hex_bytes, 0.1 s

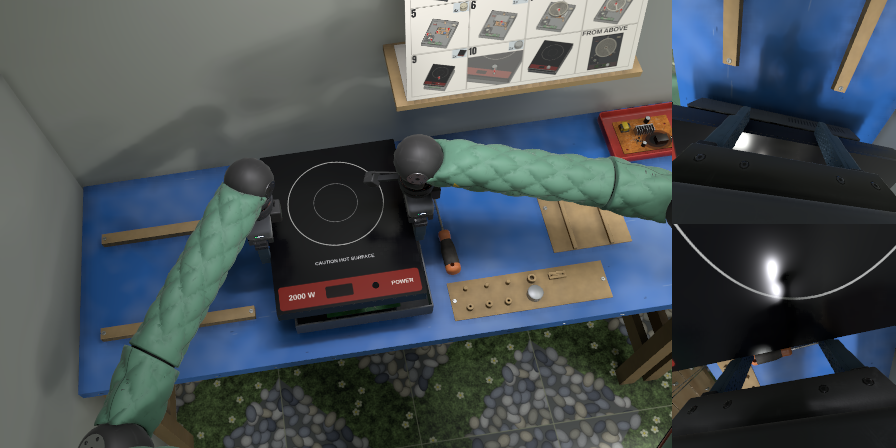R 98 1295 692, 1 100 1, -14 -1 99, 90. L -207 1294 649, -1 100 -1, -14 1 99, 90. Base. Camera 1415, -4 89 46, 100 5 0

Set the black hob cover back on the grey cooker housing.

7C480386D8008008002F27C17FE8698008008002ED800801804
